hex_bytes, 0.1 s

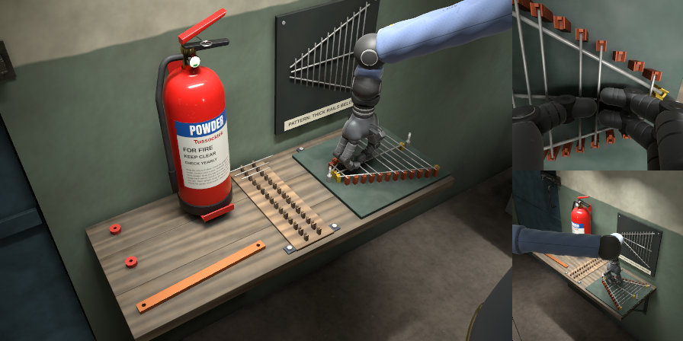R 282 890 1118, 1 100 0, -86 1 -51, 3, tips 0 -13 158, 15 13 160, -15 12 160. Base. Camera 925, -1 63 77, 100 2 0

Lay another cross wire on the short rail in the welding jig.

8007FE7DF800800800FAE800800800800800800800800800800800800
